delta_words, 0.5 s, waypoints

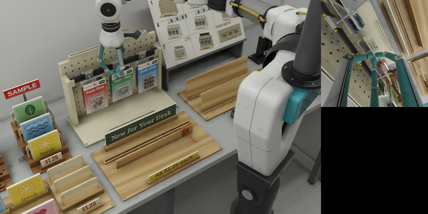R -158 842 1122, -1 100 10, -45 9 -89, 0, tips 0 -6 199, 7 4 200, -5 2 199. Base. Camera 1048, 0 66 75, 100 0 0

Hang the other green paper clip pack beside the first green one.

R right 0 tipaway 0 open 10t500493500i505503500m495503500 B500500501
